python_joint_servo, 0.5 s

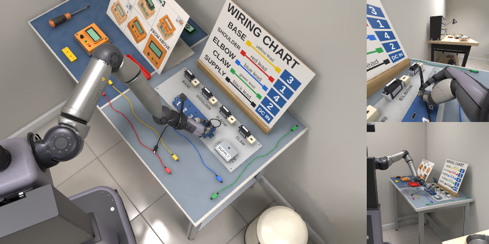R joints 114 40 -54 112 -143 -32 -86, 76 -644 59, 21 -73 -65, -95 -30 3, 3, tips 13 28 104, 13 50 106, 6 37 56, -8 35 50. Torso joints 809. Base. Camera -395 -319 1286, 38 -18 -91, -38 -93 2
arm.servo_j([1.987, 0.706, -0.951, 1.963, -2.493, -0.554, -1.498])
arm.gripper.move(0.003)
arm.move_thumb(0.013, 0.028, 0.104)
arm.move_index(0.013, 0.050, 0.106)
arm.move_middle(0.006, 0.037, 0.056)
arm.move_ring(-0.008, 0.035, 0.050)
torso.move(0.809)
base.move(0.000, 0.000, 0.000)

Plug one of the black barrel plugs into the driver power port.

arm.servo_j([1.959, 0.705, -0.929, 1.956, -2.468, -0.563, -1.505])
arm.gripper.move(0.000)
arm.move_thumb(0.013, 0.032, 0.103)
arm.move_index(0.014, 0.045, 0.104)
arm.move_ring(-0.008, 0.035, 0.049)
